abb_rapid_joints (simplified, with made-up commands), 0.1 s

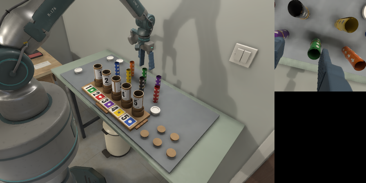R joints -20 48 86 0 46 2, 621 212 149, -1 -1 -100, -31 95 0, 64. Torso joints 326. Base. Camera 191 -571 667, 35 69 -63, 90 -43 3
MoveAbsJ [-19.8,48.3,85.9,-0.2,46.3,2.1], v10, fine, tool0;
g_MoveTo 64.4;
Set_torso [325.6];
Set_base [0.0,0.0,0.0];

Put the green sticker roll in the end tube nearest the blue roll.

MoveAbsJ [-20.4,49.6,83.7,0.3,46.8,2.2], v150, fine, tool0;
Set_base [-0.1,0.2,0.0];
